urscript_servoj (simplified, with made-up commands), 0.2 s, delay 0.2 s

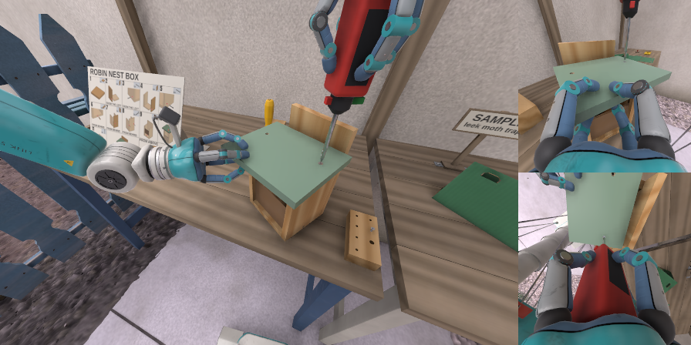R joints 89 32 -70 97 -85 91 -24, 413 -40 1203, -1 3 -100, 29 -96 -3, 34, tips 0 -25 122, 22 0 122, 0 23 122, -26 0 122. L joints 52 54 -101 99 -120 -41 -48, 411 103 1046, 36 -93 -1, -66 -27 70, 17, tips 0 18 122, 19 0 122, 0 -13 123, -13 0 122. Torso joints 643. Base. Head 12 42. Camera 158 18 1244, 73 16 -67, 21 -98 0
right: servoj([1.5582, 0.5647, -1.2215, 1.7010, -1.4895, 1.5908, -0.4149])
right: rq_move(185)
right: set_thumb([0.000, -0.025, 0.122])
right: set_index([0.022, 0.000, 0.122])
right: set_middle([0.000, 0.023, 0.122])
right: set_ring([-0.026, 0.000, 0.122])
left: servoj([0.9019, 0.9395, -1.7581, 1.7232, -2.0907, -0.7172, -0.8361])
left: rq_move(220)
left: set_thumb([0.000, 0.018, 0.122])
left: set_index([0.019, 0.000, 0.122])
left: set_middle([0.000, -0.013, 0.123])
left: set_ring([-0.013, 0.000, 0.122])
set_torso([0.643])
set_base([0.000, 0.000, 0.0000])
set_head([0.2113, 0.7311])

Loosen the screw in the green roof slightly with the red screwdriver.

right: servoj([1.5532, 0.5681, -1.2276, 1.7175, -1.5020, 1.5802, -0.3390])
right: rq_move(216)
right: set_thumb([0.000, 0.015, 0.091])
right: set_index([-0.025, 0.000, 0.074])
right: set_middle([0.003, -0.025, 0.073])
right: set_ring([0.024, 0.000, 0.072])
left: servoj([0.9009, 0.9366, -1.7594, 1.7190, -2.0953, -0.7276, -0.8306])
left: rq_move(251)
left: set_thumb([0.000, -0.016, 0.094])
left: set_index([-0.027, -0.001, 0.067])
left: set_middle([0.000, 0.031, 0.062])
left: set_ring([0.030, -0.001, 0.063])
